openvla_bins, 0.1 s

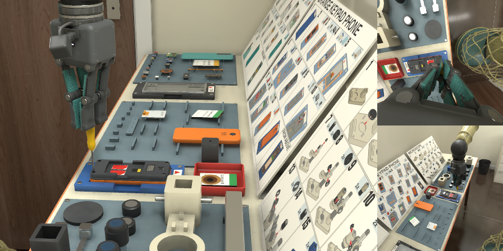R -155 -17 762, -1 92 40, -87 -20 45, 6. Base. Camera 404, 0 -92 -39

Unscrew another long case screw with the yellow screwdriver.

128 126 127 128 128 128 0 128 128 128
